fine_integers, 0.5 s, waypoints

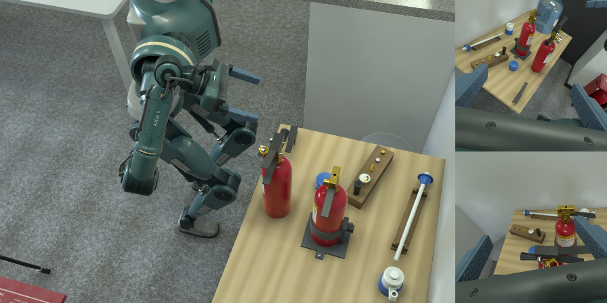R 335 -380 487, 89 10 -44, 10 -99 -2, 110. L 392 100 493, 20 -87 -46, -96 -27 8, 110. Base. Camera 490 -1146 1321, -18 58 -80, 98 18 -9
33527,-37974,48735,-26059,-1197,-16189,11000,39194,10016,49327,18009,-12934,10214,11000,0,0,0

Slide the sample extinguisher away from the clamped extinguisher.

33496,-38020,48729,-26048,-1195,-16193,11000,39154,9969,49353,18010,-12939,10216,11000,889,-6940,-1279
